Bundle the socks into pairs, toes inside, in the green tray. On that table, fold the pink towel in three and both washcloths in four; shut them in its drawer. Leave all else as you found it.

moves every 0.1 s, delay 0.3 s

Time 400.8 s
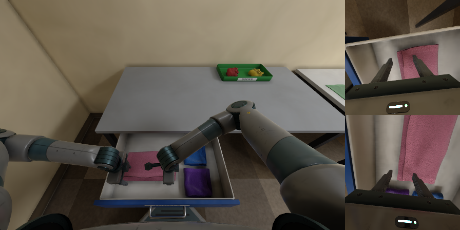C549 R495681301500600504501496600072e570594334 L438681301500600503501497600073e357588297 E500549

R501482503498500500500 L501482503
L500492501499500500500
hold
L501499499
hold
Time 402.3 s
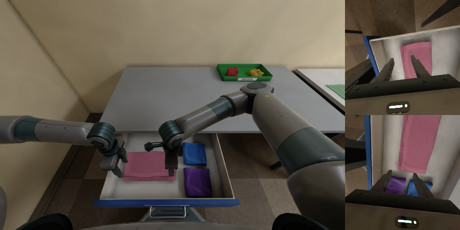C549 R500654305500600495499505600079e580573338 L440658302500599487501513599056e358573303 E500549

R560477513502485500504 L533492478493500500495
R563479514501486500500 L540493472493500500500
R564482513501486500503e570473467 L544494469493500500495
R563484512502486500500 L545495467493500500500
R560486511502485500504 L543496467493500500496
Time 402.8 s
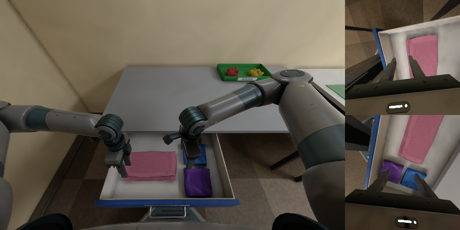C549 R520643311500600498477502597086e604561332 L449652296499597476501524597046e368574313 E500549

R556488510501484500500 L541499467494500499500
R552490510501483499505 L540501467496500499496e548518522
R550491509500483499500 L540505466497500499500
R549491509500482499504 L540507466498500500497
R548492508500482499500 L539510465498500500500
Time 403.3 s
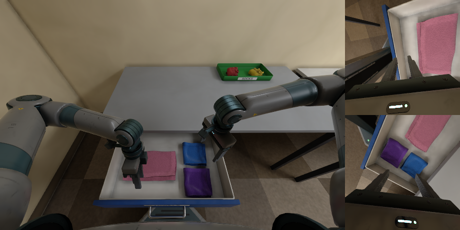C549 R545636316499600500457500590098e631553314 L467650283499594467501533594033e388582326 E500549

R547492508500482500503e536492455 L536512466498500500496
R546493508501483500500e530492457 L530513468498500499500
R545494508501483500505e528494457 L523515470498500499500
R545495507500482499500e524500460 L515518474500500499500
R543496506500483499500e521502462 L509523477502500499500
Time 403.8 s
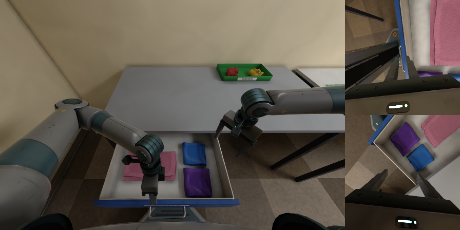C549 R565633320499600500435500576105e647550294 L483655268499593464501536593026e410594331 E500549

R531497504500487499500 L504528481505500500500
R516498502 L502530483506500500500
L500524488
hold
hold
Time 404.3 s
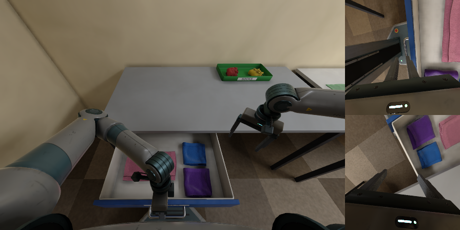C549 R583632323499600500419499559110e655550280 L489664259499594466501534594026e419606328 E500549

hold
hold
hold
hold
R498499499 L498500499
R497499499
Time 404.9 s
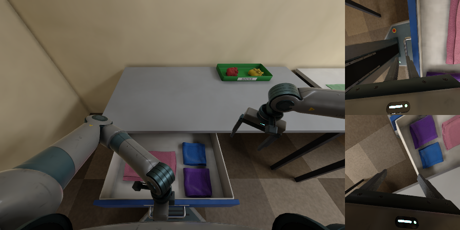C549 R583632323500600500419500558110e655550280 L489669257499595469501531595026e420609326 E500549

hold
hold
hold
L499509499505500500500
L498519499510500500500
L498525499514500500500
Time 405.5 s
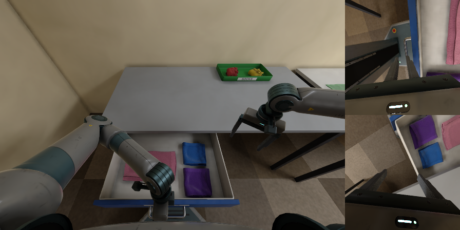C549 R583632323500600500419500558110e655550281 L489669256499595469501531595026e420609326 E500549

L497525500515500500500
L498523499512500499500
L497522500509500499500
L497521500507500500500
L498519500507500500500
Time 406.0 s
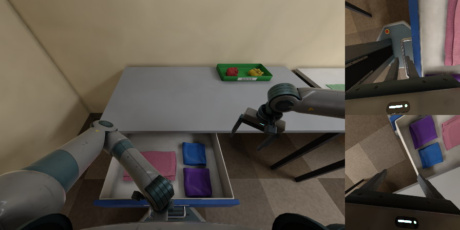C549 R583632323500600500419500558110e655550281 L488678257499599485501515599026e425616322 E500549

L498515500506500500500
L499511499506500500500
L499506500
hold
hold
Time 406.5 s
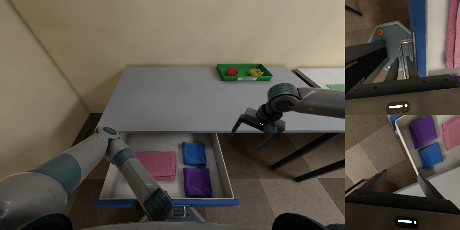C549 R583632323500600500419500558110e655550281 L487686257500600494501506600026e426621318 E500549

L499500499501500500474
hold
hold
hold
hold
